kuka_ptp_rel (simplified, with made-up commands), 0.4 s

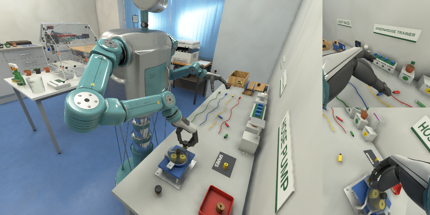R joints 66 56 -91 130 28 -64 66, 395 -163 111, 0 0 -100, 94 35 0, 20, tips 15 30 124, 24 65 125, 6 64 125. L joints -24 23 20 144 13 -56 79, 396 342 202, 66 -40 -63, -59 -80 -11, 96, tips 15 12 123, 21 -106 124, 4 -106 125. Torso joints 389. Base. Camera 572 -658 575, -46 74 -49, 83 55 4

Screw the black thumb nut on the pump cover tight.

R: PTP_REL {A1 -6.29, A2 -16.19, A3 6.44, A4 -3.76, A5 -3.20, A6 -38.19, A7 35.28}
R: GRIP(5.1)
R: SET_thumb({thumb_x -0.7, thumb_y -6.5, thumb_z 1.6})
R: SET_index({index_x -0.1, index_y 2.2, index_z 0.1})
R: SET_middle({middle_x 0.2, middle_y 3.7, middle_z 0.9})
L: PTP_REL {A1 -0.01, A2 -0.07, A3 -0.09, A4 -0.02, A5 -0.12, A6 0.04, A7 -0.02}
